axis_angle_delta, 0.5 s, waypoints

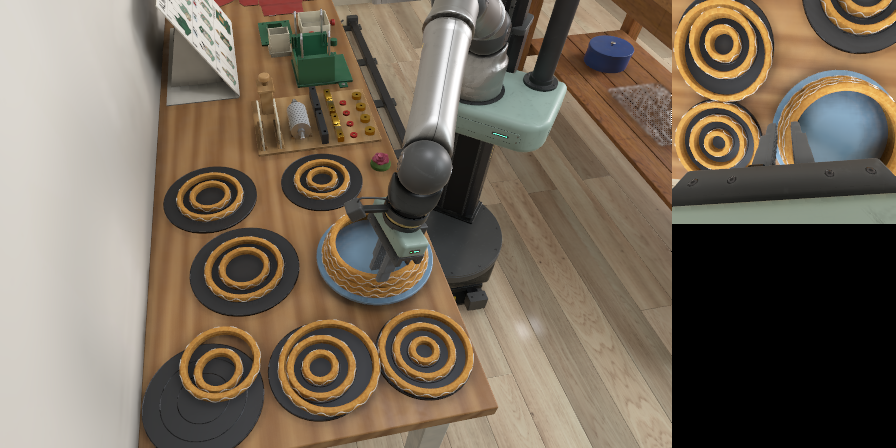R 740 63 912, 19 -16 -97, -65 -76 0, 17. Camera 1236 255 1621, -58 -33 -75, -49 87 0

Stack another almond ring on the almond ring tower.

position: 8.7 -5.4 -2.3; rotation: -0.64 -0.73 -0.24 11.5
